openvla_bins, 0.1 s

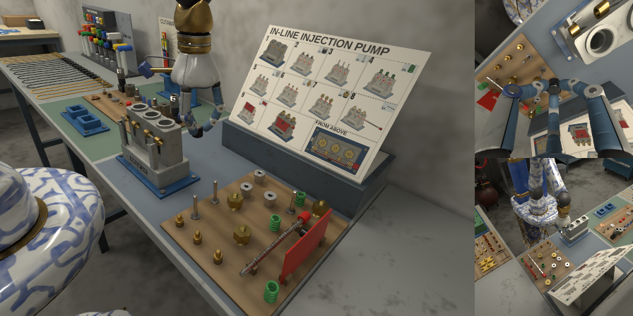R -85 -69 556, -5 84 54, 34 -49 80, 19, tips 0 -17 146, 15 9 146, -15 8 146. Base. Camera 1237, 7 -84 -54

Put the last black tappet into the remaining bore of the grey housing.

113 119 135 128 128 128 7 128 128 128 128 128 128 128 128 128 128 128 128
